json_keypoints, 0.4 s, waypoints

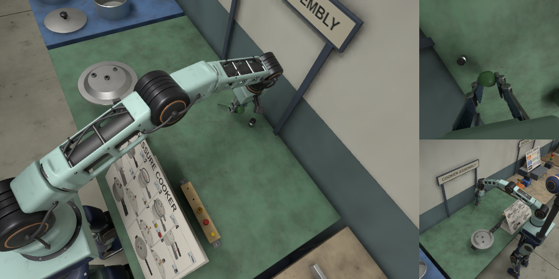R 707 160 978, 0 24 -97, -100 2 1, 31. Base. Camera 246 -271 1767, 33 39 -86, 86 -49 10
{"arm": {"points": [707.2, 130.7, 1094.0, 732.4, 159.4, 977.4, 681.3, 160.4, 977.8]}, "base": [0.0, 0.0, 0.000]}

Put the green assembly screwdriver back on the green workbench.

{"arm": {"points": [705.7, 115.1, 1050.1, 729.4, 127.3, 930.7, 681.9, 127.8, 930.8]}, "base": [-0.1, 0.0, 0.000]}
